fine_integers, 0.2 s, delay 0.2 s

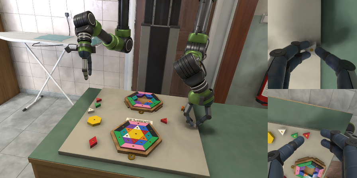R 425 -309 978, 0 1 -100, -96 -27 0, 32, tips 0 -25 145, 12 24 147, -12 24 147. L 544 181 877, 0 0 -100, 15 99 0, 8, tips 0 14 145, 12 -13 146, -12 -10 147. Base. Camera 1164 6 1307, -89 -11 -45, -15 99 5
42498,-30872,97845,-24996,18964,109,3227,0,-2512,14526,1152,2429,14680,-1152,2422,14670,54378,18140,87659,-2343,-31312,-16,763,0,1353,14547,1152,-1284,14641,-1152,-956,14678,0,0,0

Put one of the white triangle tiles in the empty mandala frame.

42486,-30864,97850,-24995,18963,113,3188,0,-2513,14522,1152,2396,14670,-1151,2389,14661,51096,13894,89881,-6470,-30056,271,0,0,846,14387,1151,-843,14476,-1151,-447,14461,5,11,1
